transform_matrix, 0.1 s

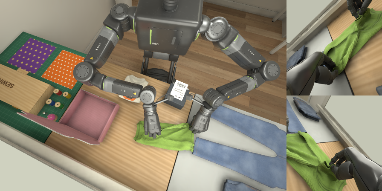R 526 38 73, 20 7 -98, 92 34 21, 0, tips 16 49 120, 25 56 125, 3 55 124, -13 52 122, -28 53 109. L 451 242 21, 0 0 -100, -99 13 0, 0, tips 18 -47 121, 20 -61 126, 4 -58 125, -12 -54 121, -28 -56 109. Base. Camera 613 -1 779, -36 -8 -93, -19 98 -1
right matrix: -0.349 0.916 0.199 0.526 0.937 0.342 0.070 0.038 -0.004 0.211 -0.977 0.073; gripper: 0.000; thumb: 0.016 0.049 0.120; index: 0.025 0.056 0.125; middle: 0.003 0.055 0.124; ring: -0.013 0.052 0.122; little: -0.028 0.053 0.109
left matrix: -0.135 -0.991 0.004 0.451 -0.991 0.135 -0.001 0.242 0.001 -0.004 -1.000 0.021; gripper: 0.000; thumb: 0.018 -0.047 0.121; index: 0.020 -0.061 0.126; middle: 0.004 -0.058 0.125; ring: -0.012 -0.054 0.121; little: -0.028 -0.056 0.109
base: 0.000 0.000 0.000

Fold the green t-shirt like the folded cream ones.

right matrix: -0.349 0.916 0.200 0.531 0.937 0.342 0.070 0.038 -0.004 0.211 -0.977 0.065; thumb: 0.019 0.070 0.107; index: 0.020 0.039 0.117; middle: 0.004 0.047 0.120; little: -0.028 0.054 0.109
left matrix: -0.136 -0.991 0.003 0.450 -0.991 0.136 0.000 0.242 0.000 -0.003 -1.000 0.021; gripper: 0.009; thumb: 0.015 -0.034 0.125; index: 0.021 -0.059 0.126; middle: 0.004 -0.060 0.125; ring: -0.012 -0.060 0.122; little: -0.028 -0.061 0.109
